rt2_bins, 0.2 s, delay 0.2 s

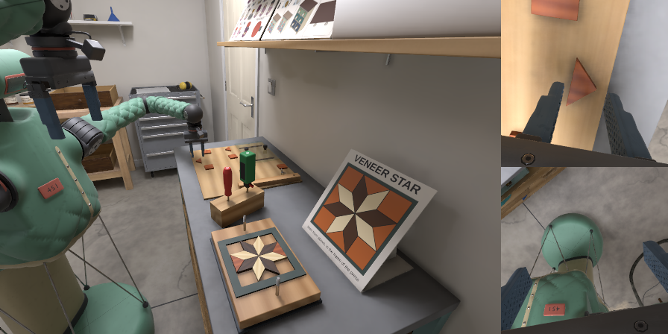R 429 -203 411, 0 0 -100, 0 -100 0, 110. L 493 449 51, 0 0 -100, -96 -28 0, 41. Camera 783 -668 553, -2 89 -45, 100 2 0

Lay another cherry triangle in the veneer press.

0 128 128 128 128 128 128 0 128 128 122 128 128 128 161
